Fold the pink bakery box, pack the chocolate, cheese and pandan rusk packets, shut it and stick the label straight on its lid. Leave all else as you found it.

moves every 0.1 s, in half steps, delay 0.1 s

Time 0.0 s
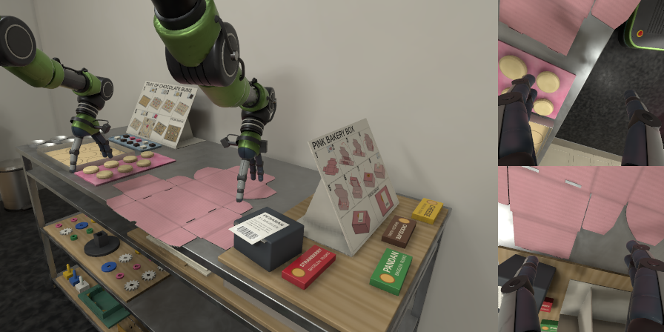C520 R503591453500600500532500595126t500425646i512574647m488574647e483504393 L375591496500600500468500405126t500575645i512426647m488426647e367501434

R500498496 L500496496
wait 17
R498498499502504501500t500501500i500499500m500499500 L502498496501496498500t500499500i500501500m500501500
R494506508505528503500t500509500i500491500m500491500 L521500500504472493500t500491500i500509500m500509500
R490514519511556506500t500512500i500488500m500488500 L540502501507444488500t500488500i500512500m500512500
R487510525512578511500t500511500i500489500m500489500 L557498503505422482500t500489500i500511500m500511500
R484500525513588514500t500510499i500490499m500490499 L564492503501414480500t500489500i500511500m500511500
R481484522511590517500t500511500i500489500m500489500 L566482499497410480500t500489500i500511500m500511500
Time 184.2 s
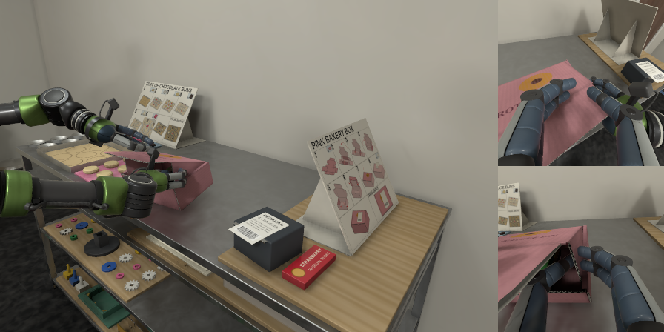C520 R454587459546519587588500453000t500489644i512502642m488505642e385540350 L434565456582547531536500407020t500517645i512485646m488477649e300540427

Lm500504499
hold
hold
Rt500520490i500478487 L508480515498498504500
L519464533494494508500
L529468547485488515500
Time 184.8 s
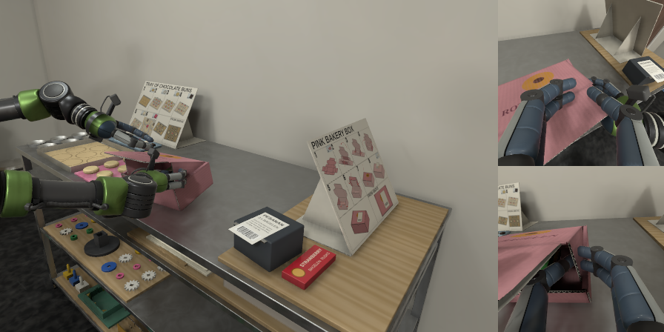C520 R454587459546519587588500453000t500489644i512502642m488505642e385540350 L434563457580550532537500407016t500517645i512485646m488484647e301540427

L532486554480482521500
L532504554474478527500
L532510555472476531500
L532514554471474530500
L532514554472474531500
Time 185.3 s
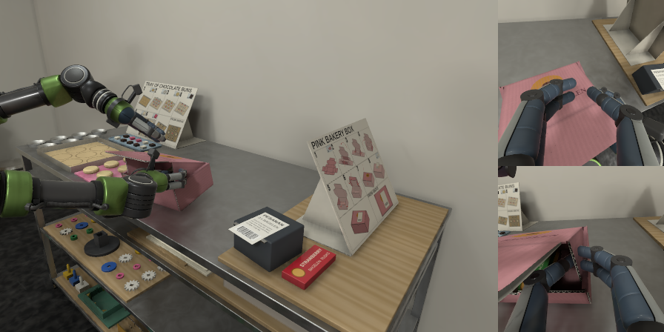C520 R454587459546520587588500453000t500489644i512502643m488505642e385540350 L440561467568566532548493413016t500517645i512485646m488484647e315540432

L532514555472474531500
L532514555472476531500
L532514555471476530500
L532516555471476530500
L532514555471474530500
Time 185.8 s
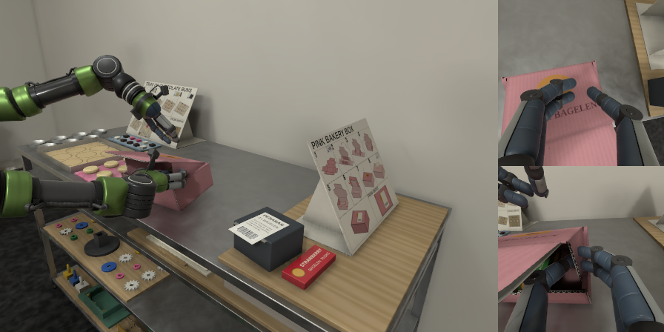C520 R454587459546520587588500453000t500489644i512502643m488505642e385540350 L447565479547584527565489425016t500517645i512485646m488484647e332536441

L532516555472474531500
L530520555472476531500
L528528554473476529500
L521540541479482523500
L514550525486488513500
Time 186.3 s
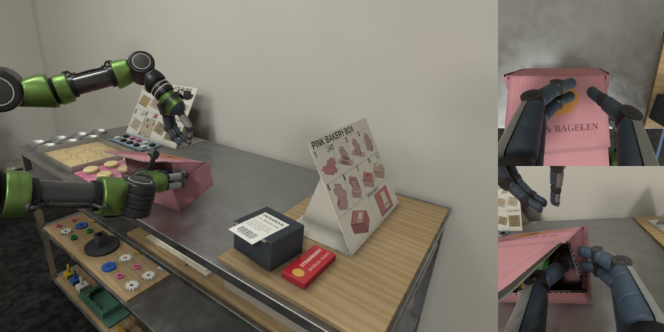C520 R454587459546520587588500453000t500489644i512502643m488505642e385540350 L453570490523596515579490440016t500517645i512485646m488484647e350527452

L505556512
Rt500521489i500479488m500496499 L500554504
L497544501500500500500
L498534499
L498528499
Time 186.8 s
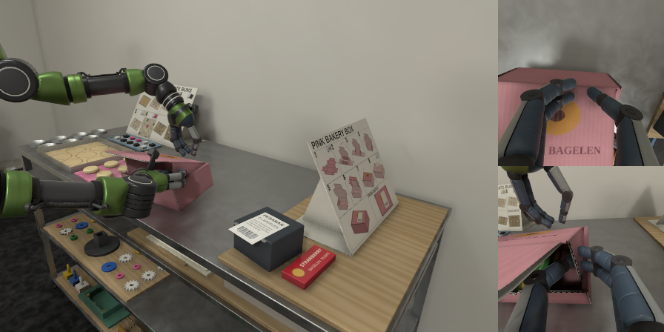C520 R454587459546519587588500453000t500489644i512503643m488505643e385540350 L455581493516598510583492444016t500517645i512485646m488484647e355523456

L498526499
L496524498
L496524498
L496524495m500499500
L496522495
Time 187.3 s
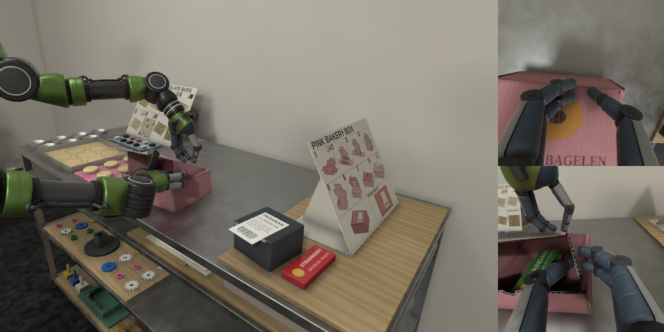C520 R454587459546520587588500453000t500490644i512503644m488505643e385540350 L455586494517598510583492444016t500517645i512485646m488485646e356523456

Ri500477486 L497514496
hold
Lm500498501
hold
Lm500497502
hold
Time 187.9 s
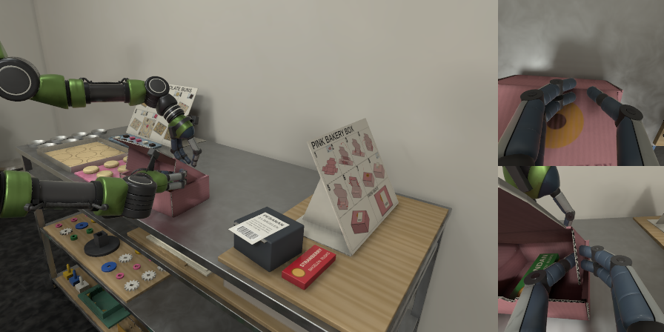C520 R454587459546520587588501453000t500490644i512504645m488505643e385540350 L455589493517598510583492444015t500517645i512485646m488486646e356523456

R498494504498500499500 Lm500496502
R500488504494500503500t500519490i500476484 L496504498
R501482507487498507500 L497504501
R502478508484498509500 Lm500496502
R504474509483498511500 L499504502m500495502
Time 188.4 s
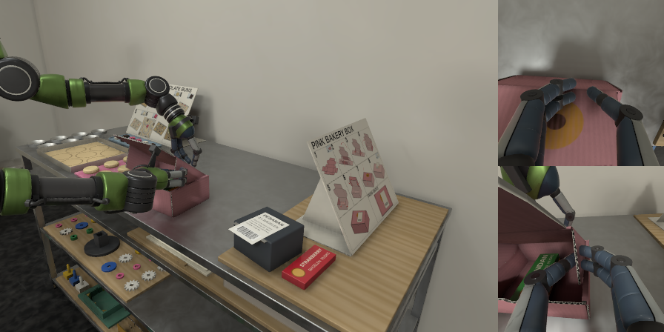C520 R454586460545525586589501453000t500490644i512504645m488505643e385540350 L455589493517598510583492444015t500517645i512485646m488485646e356523456

R504474509480500512500
R505472512480500512500 L499504502
R505472512480500512500
R505474512480500512500 L497502501
R506476510483500511500 L497502501m500496502
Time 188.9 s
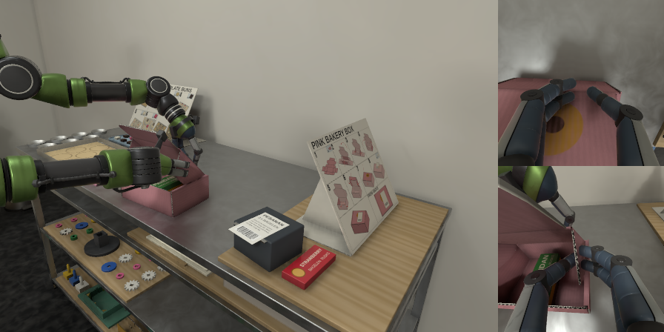C520 R455581462542540582588503453000t500490644i512504644m488505643e385540351 L455589494516598510583492444017t500517645i512485646m488483647e357522457

R505480507484500509500
R503484506487500507500 L500498500
R503486504490500506500 Lm500499501
L498498499
R500494500 Lm500501500
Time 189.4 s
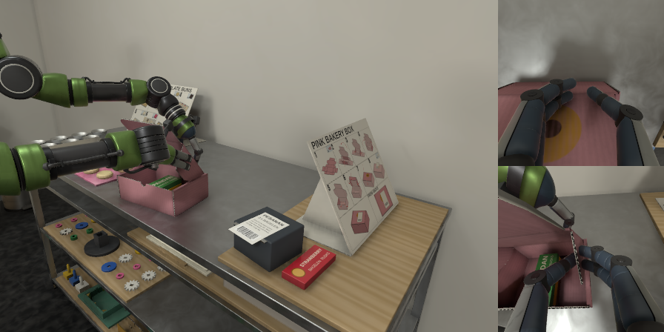C520 R456578463539551577588504453000t500490644i512504644m488506643e388540353 L456589495516598510583492444018t500517645i512485646m488481648e357522457

hold
Lm500502499
hold
Lm500502498
Lm500503498
hold
R497498501
hold
Lm500501500
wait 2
R499496502498500499500 L498500499
R499494502497500501500
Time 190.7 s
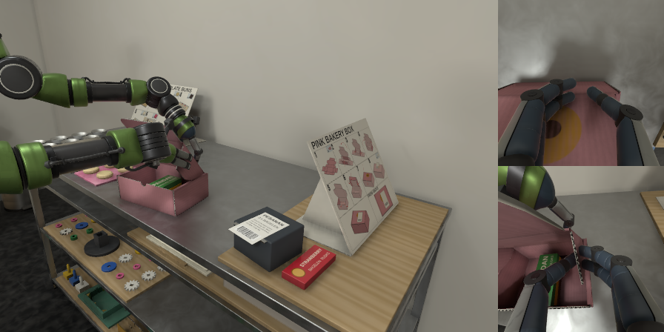C520 R457578463538552576588504453000t500491644i512504644m488506643e388540353 L456589494517598510583492444016t500517645i512485646m488484646e357522457

R500492504495500502500 L498502499m500501501
R500492504494500503500
R500492504 L498500499
hold
hold
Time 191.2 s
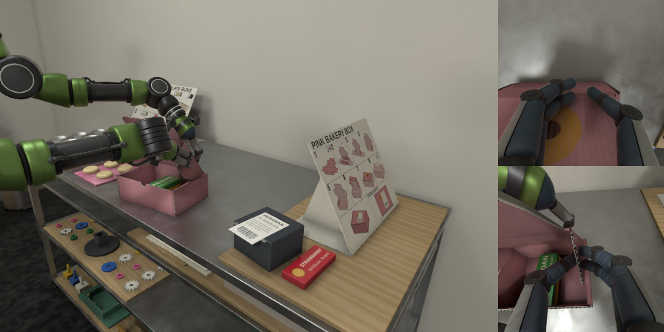C520 R457577464538555574588504453000t500491644i512504644m488506643e389540354 L456590495516598510583492444016t500517645i512485646m488485647e357522457

hold
L499470506t500504500i500496500m500496500
R498498499 L495438509501498498500t500512500i500487500m500485499
L476400498504496497500t500520500i500480500m500477499
L447378481506492497500t500524500i500476500m500475500
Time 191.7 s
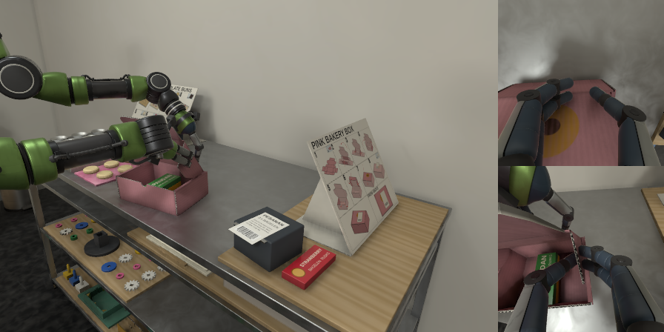C520 R457577464537556574588504453000t500491644i512503644m488506644e389539355 L456584496517598510583491444030t500525646i512477647m488477647e357522457

L423364466507492495500t500517500i500482500m500483500
Rt500518491i500476484m500493497 L410358456509490496500
L402362450510490494500
L396370444509490491500
L386388434511490488500
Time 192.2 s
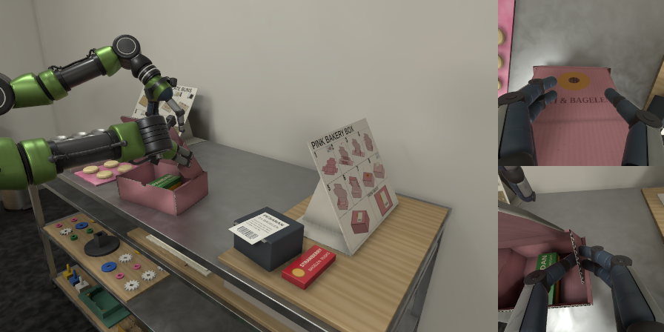C520 R457577464537556574588504453000t500490644i512503644m488506644e389539355 L440557488520596517586491449071t500545646i512457647m488456647e343531449

L376412427512488486500
L371460415516488483500
L376510410518490483500
L398568411521492486500
L426610422523494492500
